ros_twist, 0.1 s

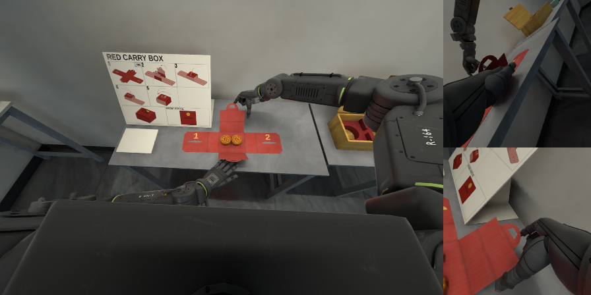R 588 -65 865, -15 20 -97, 80 60 1, 61, tips 12 -11 103, 12 88 104, 5 37 63, -8 34 56, -18 33 50. L 280 5 791, 23 -20 -95, -72 62 -30, 25, tips 47 -87 63, 23 -120 81, 4 -129 86, -15 -121 82, -34 -104 70. Base. Camera 118 3 1376, 47 2 -88, 4 -100 0

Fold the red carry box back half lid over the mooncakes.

right_twist: {linear: {x: -0.130, y: -0.026, z: 0.073}, angular: {x: 0.12, y: 0.14, z: 0.15}}
right_gripper: {position: 0.060}
right_thumb: {thumb_x: 0.000, thumb_y: 0.000, thumb_z: 0.000}
right_index: {index_x: 0.000, index_y: 0.000, index_z: 0.000}
right_middle: {middle_x: 0.000, middle_y: 0.000, middle_z: 0.000}
right_ring: {ring_x: 0.000, ring_y: 0.000, ring_z: 0.000}
right_little: {little_x: 0.000, little_y: 0.000, little_z: 0.000}
left_twist: {linear: {x: -0.004, y: -0.002, z: 0.006}, angular: {x: 0.00, y: 0.00, z: 0.00}}
left_gripper: {position: 0.025}
left_thumb: {thumb_x: 0.000, thumb_y: 0.000, thumb_z: 0.000}
left_index: {index_x: 0.000, index_y: 0.000, index_z: 0.000}
left_middle: {middle_x: 0.000, middle_y: 0.000, middle_z: 0.000}
left_ring: {ring_x: 0.000, ring_y: 0.000, ring_z: 0.000}
left_little: {little_x: 0.000, little_y: 0.000, little_z: 0.000}
cmd_vel: {linear: {x: 0.000, y: 0.000}, angular: {z: 0.00}}
